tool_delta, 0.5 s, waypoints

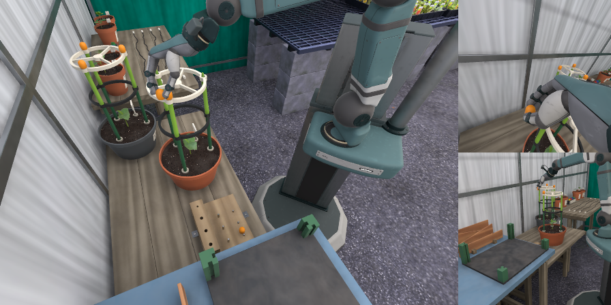R -166 310 481, -24 86 -45, -89 -2 45, 15, tips 15 30 124, 24 59 125, 6 60 125. Base. Camera 813, 1 74 67, 100 -1 0

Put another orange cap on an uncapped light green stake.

R451576415489500518486t500512497i499494498m500495498 B500500500
